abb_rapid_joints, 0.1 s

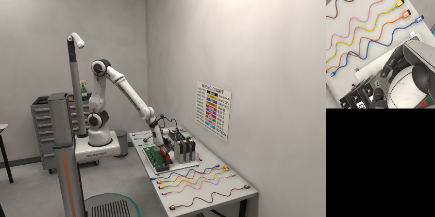R joints 30 4 137 23 11 101, 543 -233 176, 88 9 -47, -38 -45 -81, 14, tips 24 41 154, 25 92 157, 9 61 105, -14 57 94, -31 56 85. Torso joints 535. Base. Camera 36 -1400 814, 33 90 -29, 94 -34 -1
MoveAbsJ [30.4,3.8,137.4,23.1,10.6,100.8], vmax, fine, tool0;
g_MoveTo 14.3;
Set_thumb [24.2,41.1,154.4];
Set_index [24.5,92.0,156.5];
Set_middle [9.0,61.4,105.4];
Set_ring [-14.0,56.9,93.9];
Set_little [-30.6,55.5,84.9];
Set_torso [535.0];
Set_base [0.0,0.0,0.0];

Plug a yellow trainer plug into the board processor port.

MoveAbsJ [32.2,5.4,138.7,12.2,2.3,103.5], vmax, fine, tool0;
g_MoveTo 14.0;
Set_thumb [24.3,41.1,154.0];
Set_index [23.8,91.4,156.6];
Set_middle [8.2,61.5,105.1];
Set_little [-29.7,55.8,84.3];
Set_base [-0.1,0.0,0.0];
